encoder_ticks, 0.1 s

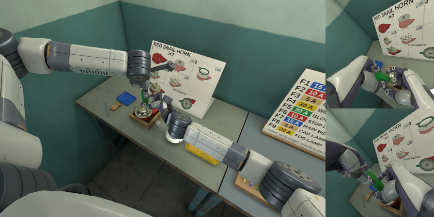R joints 54 0 -84 78 -10 -28 146, 534 296 165, -1 95 -31, 100 1 0, 23, tips 15 20 124, 15 73 126, 6 43 74, -10 41 65, -22 39 59. L joints 102 58 -111 118 54 -83 102, 535 301 207, 0 -1 -100, -79 -61 0, 12, tips 16 -28 124, 16 -64 125, 7 -45 63, -10 -43 56, -22 -42 51. Torso joints 776. Base. Head 24 48. Camera 122 32 646, 61 27 -74, 41 -91 0
2659,2043,1088,2934,1938,1732,3706,23,15,20,124,15,73,126,6,43,74,-10,41,65,-22,39,59,3212,2712,782,3388,2660,1101,3214,12,16,-28,124,16,-64,125,7,-45,63,-10,-43,56,-22,-42,51,776,0,0,2048,2322,2594

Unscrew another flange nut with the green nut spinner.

2659,2042,1088,2932,1937,1734,3706,23,15,20,124,15,73,126,6,43,74,-10,41,66,-21,39,59,3189,2611,806,3300,2760,919,3482,0,17,-40,121,17,-51,122,7,-45,63,-10,-43,56,-22,-42,51,777,0,0,2048,2320,2594
